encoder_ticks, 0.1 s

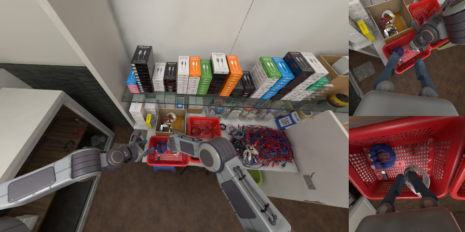R joints 96 -16 25 68 23 -23 8, 412 -15 855, 2 6 -100, 0 -100 -6, 8. L joints 109 53 69 130 42 12 113, 382 102 1068, 41 -49 -77, -77 -64 0, 35. Torso joints 578. Base. Head -6 60. Camera 226 -7 1604, 49 -5 -87, -10 -99 0
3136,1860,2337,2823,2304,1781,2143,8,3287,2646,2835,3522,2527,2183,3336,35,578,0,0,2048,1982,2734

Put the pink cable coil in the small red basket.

3013,1838,2296,2692,2300,1782,2115,0,3289,2646,2836,3522,2528,2180,3337,35,576,0,0,2048,1981,2734
